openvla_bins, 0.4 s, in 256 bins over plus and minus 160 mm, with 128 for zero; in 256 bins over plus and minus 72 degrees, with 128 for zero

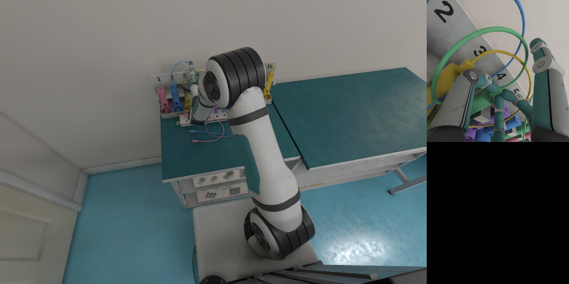R -73 -312 894, -3 -82 58, 100 -3 0, 10, tips 0 -12 131, 90 -29 145, 8 11 132, -5 11 132, -93 -29 143. Base. Head -10 56. Camera 756, 0 -56 -83

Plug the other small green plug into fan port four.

129 132 132 128 128 128 0 128 128 128 128 128 128 128 128 128 128 128 128 128 128 128 128 128 128 128 128
